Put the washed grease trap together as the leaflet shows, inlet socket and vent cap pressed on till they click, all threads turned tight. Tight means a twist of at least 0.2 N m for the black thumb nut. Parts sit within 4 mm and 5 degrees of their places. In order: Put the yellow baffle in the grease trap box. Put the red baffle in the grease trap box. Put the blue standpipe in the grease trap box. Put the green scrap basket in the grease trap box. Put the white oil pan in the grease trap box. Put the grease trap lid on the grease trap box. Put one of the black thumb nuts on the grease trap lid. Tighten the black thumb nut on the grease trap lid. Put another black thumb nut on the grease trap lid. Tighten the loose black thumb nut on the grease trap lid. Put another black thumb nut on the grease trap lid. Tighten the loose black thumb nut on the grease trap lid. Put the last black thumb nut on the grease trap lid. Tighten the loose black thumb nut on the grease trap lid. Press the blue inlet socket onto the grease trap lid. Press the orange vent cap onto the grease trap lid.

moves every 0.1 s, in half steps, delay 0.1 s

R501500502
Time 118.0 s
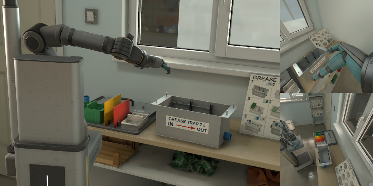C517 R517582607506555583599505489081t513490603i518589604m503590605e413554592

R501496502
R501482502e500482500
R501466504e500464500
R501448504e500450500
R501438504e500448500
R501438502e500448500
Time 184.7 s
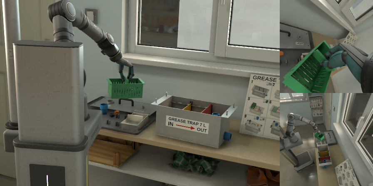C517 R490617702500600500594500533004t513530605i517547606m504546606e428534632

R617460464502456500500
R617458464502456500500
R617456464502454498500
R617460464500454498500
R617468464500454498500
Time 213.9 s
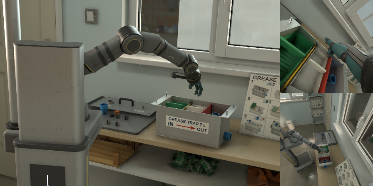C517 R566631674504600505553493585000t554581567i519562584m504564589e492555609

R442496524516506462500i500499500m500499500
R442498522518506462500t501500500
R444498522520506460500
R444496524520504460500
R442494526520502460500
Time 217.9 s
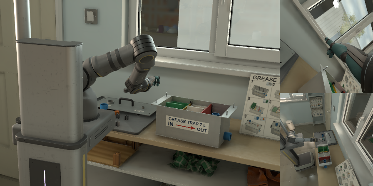C517 R527630702543573552536433565000t554580567i519559584m504561588e507563599

R499500498502500499500 B506496475
hold
hold
R500498500
hold
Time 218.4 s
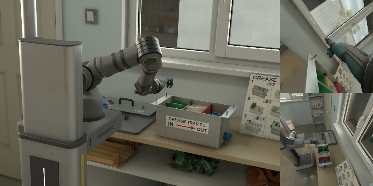C517 R539630696548573549541432561000t554580567i519559584m504561588e510563595

hold
R493504525496496500500
R487510551491490499500
R477516584486482497500
R464518600486474497500
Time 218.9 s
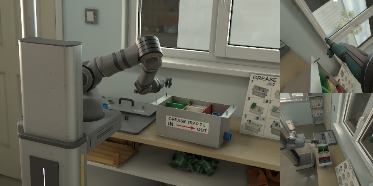C517 R537631702546574549538434565000t554580567i519559584m504561588e511563599

R442520598495468498500e515530565
R420522588503466503500e518548549
R407526574512464503500
R404526566519462503500
R408526571518458501500
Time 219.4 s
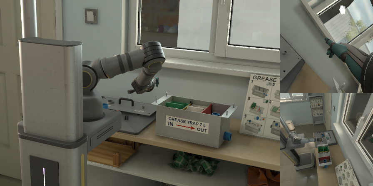C517 R522636722533574558521434572000t554580567i519559584m504561588e514570612

R414526580512456502500e510572544
R422524587499458503500e499550559
R429522589487460505500e489528567
R438518580475468508500e479496574
R447516570467476510500
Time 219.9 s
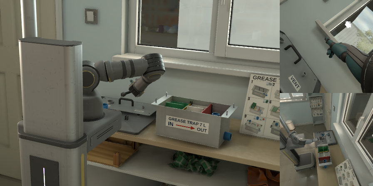C517 R503642741511574566500433574000t554580567i519559584m504561588e516583623

R458512559462488514500
R463510552461498516500
R467508546463508520500
R471508540465516521500
R474510537467522520500
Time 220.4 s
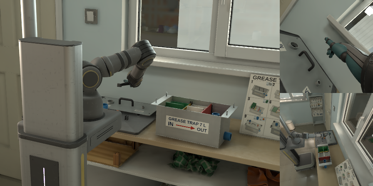C517 R494646753497590544503456590000t554580567i519559584m504561588e506574642

R477510533467526518500
R477512533466528517500
R479514533468530516500
R480518535469530513500
R481520532470528511500
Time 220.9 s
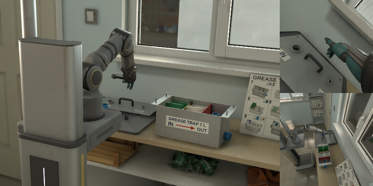C517 R488650760489597521526483595000t554580567i519559584m504561588e483564660

R482522529474524506500
R486524519480518504500
R493520509487512501500
hold
R502504499497502499500
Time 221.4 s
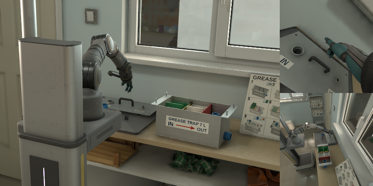C517 R485655765486599507541500591000t554580567i519559584m504561588e462572670

hold
hold
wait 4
R503498497
hold
hold
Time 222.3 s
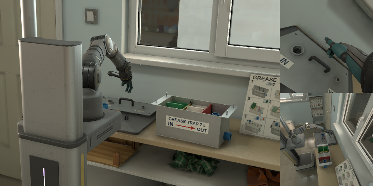C517 R485655764486599506541500591000t554580567i519559584m504561588e461572671

hold
R502526499
R501552497
R501574497
R501572497i500498499m500498498
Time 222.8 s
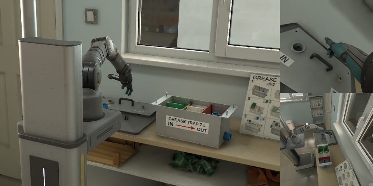C517 R485661764486599506541500591000t554580567i519559584m504561588e462575671

R498556496m500498499
R496540495i500498499m500498499
R494526492i500498498m500498498
R494518492t499500500i500497498m500497498
R496510491i499496497m500496497
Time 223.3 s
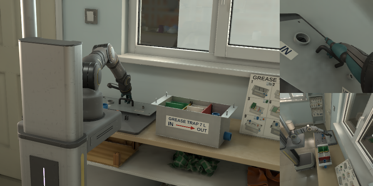C517 R484671763486599506541500591000t554580567i519556582m504558586e463582673

R498506494i499495496m500495496
Rt497501499i500495495m500494495
Rt498501500i500495495m500494494
Rt501499501i500496495m500496495
Rt503498501i500496495m500496494
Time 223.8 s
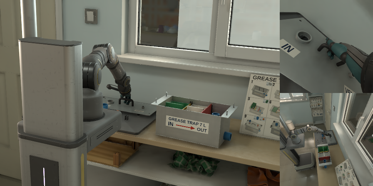C517 R484672762486599506541500591000t551582566i519549575m504550579e463582673

Ri500496494m500496494
Ri500497494m500496494
Ri500497495m500497494
R499500498i500498495m500497494
Ri500498495m500498494
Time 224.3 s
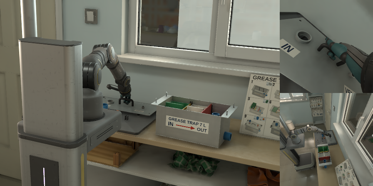C517 R484672762486599506541500591000t553581566i519543567m504545569e463582673

Ri500498495m500498494
Ri500499495m500499494
Ri500499495m500499495
Ri500499495m500500495
Ri500500495m500500495
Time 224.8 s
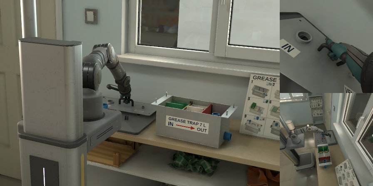C517 R484672762486599506541500591000t553581566i519541559m504542560e463582673

Ri500500495m500500495
Ri501500496m500500495
Ri501500496m500501495
Ri500501496m500501496
Ri500501496m500501496
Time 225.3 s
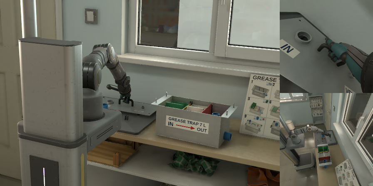C517 R484673762486599506541500591000t554581566i519541553m504542553e463582673

Ri500501496m500501496
Rm500501496
R503498501i500501496m500501496
R503498503m500501496
R503500503i500501497
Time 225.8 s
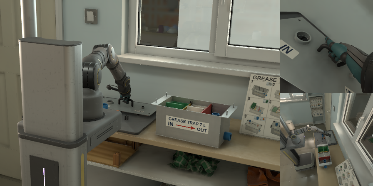C517 R484673762486599506541500591000t554581566i519541551m504540550e463582673

R504500505m500501497
R504500505i500501497m500501497
R504500505m500501497
Rm500501497
Ri501501497m500501497
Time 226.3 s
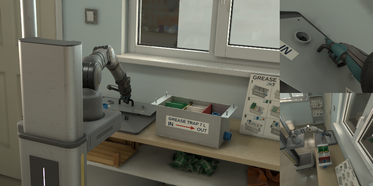C517 R484673763486599506541500591000t554580566i519539549m504538547e463584673

hold
hold
Rm500502498
hold
hold
hold
Ri500502499
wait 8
R499496498
hold
hold
hold
R502472499
R502442499
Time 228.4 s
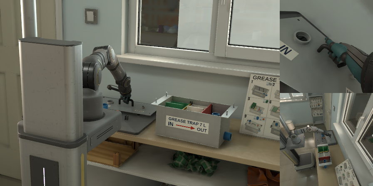C517 R484674764486599506541500591000t554580566i519539548m504538545e463584673

R502404499i500501499m500501499
R505376496
R512364488m500502498
R521364478
R538376460i500503498m500503498
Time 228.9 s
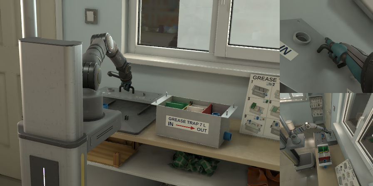C517 R485652763486599506541500591000t554580567i519539548m504538545e462570670

R554390443
R571410427500502500500
R582430416
R589450408498502501500
R592464405498502501500
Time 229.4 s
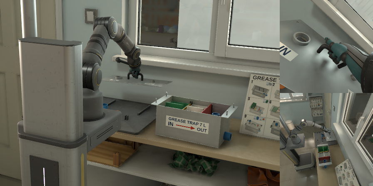C517 R498632749486599507542499591000t554580567i519539547m504538545e466551658

R593474402e543462443
R593480402500504500500
R595480401
R595480401
R593480402498502501500
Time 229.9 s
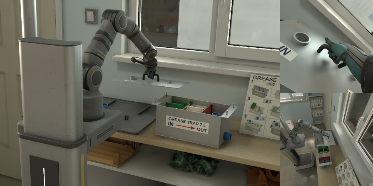C517 R518628727486599507544500590000t554580567i519539547m504538545e476542645

R591482401498502501500
R591482403
R591482403499504498500
R591482403
R591482403
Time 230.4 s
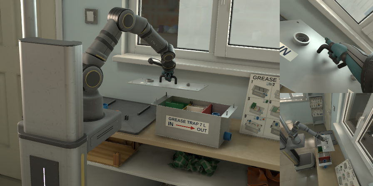C517 R538625705487599507545500589000t554580567i519539547m504538545e484540633

R591484403500502500500
R592486405
R590492406500502500500
R584504410
R568518426
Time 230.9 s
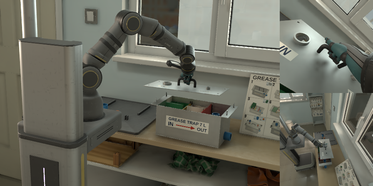C517 R559623683487599507547500589000t554580567i519539547m504538545e491542626

R549528447500502500500
R527522471
R511510489
hold
R500496500
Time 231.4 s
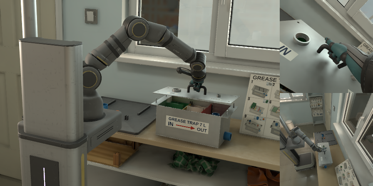C517 R567628674486599508547500588000t554580567i519539547m504538545e498547622

hold
hold
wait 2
R498494501
hold
hold
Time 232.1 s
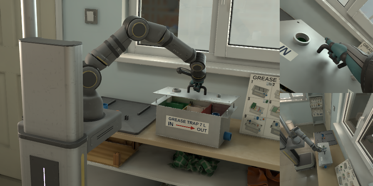C517 R567628674486599508547500588000t554580567i519539547m504538545e498547622

R494506496504500498500
R492518492508500499500
R491524489510500498500
R494520492510498498500
R495514493508498499500
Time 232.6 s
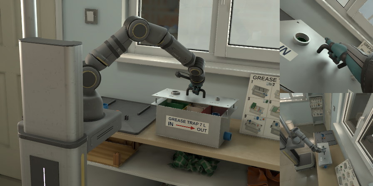C517 R566632673487598512547496588000t554580567i519539547m504538545e499547620

R497512497
R497512499
R500510500
R500506500
hold
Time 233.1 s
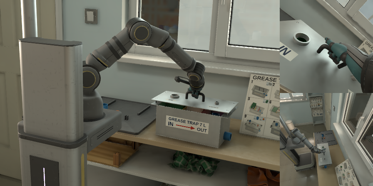C517 R565636673487598515547493588000t554580567i519539547m504538545e501548619

hold
hold
R500506500
R502514499502502499500
R502518499
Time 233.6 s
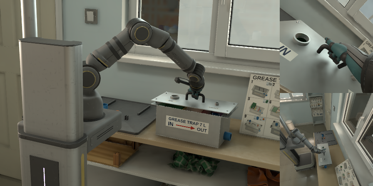C517 R565637673487598515547493588000t554580567i519539547m504538545e501549619

R502514499
R500508500
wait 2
R500502500i500502497m500502496
Ri500499504m500499505
Ri499504523m500503525
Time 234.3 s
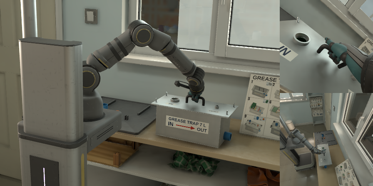C517 R566640673487598516547492588000t554580567i519539547m504538545e503551618

Ri500515533m500519541
Ri501523531m500523536
Ri501520517m500519519
Ri500510506m500511508
Rm500512506
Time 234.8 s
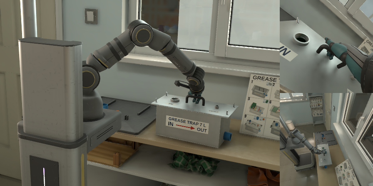C517 R566640673488598516547492588000t554580567i519556583m504554584e503551618

Rm500511506
Rm500510505
hold
hold
Rm499504504
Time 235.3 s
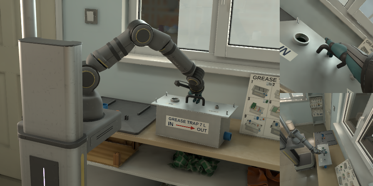C517 R566639672488598516547491588000t554580567i519559584m504564588e503551618

Rm499503504
Rm499502504
hold
Rm500501503
Rm500501503
Rm500500503
R498510501
hold
Rm500500502
hold
R498508501m500499502
R498504501
R500500500
R500498500m500499502
R500496500
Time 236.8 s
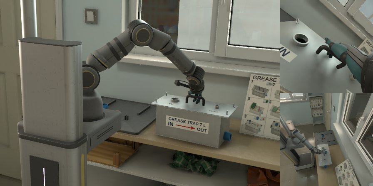C517 R566639673488598516547491588000t554580567i519559584m504562590e502550618

R500494500m500498500
R502492499
R503492501m500499498
R503492501m500500498
R501492502
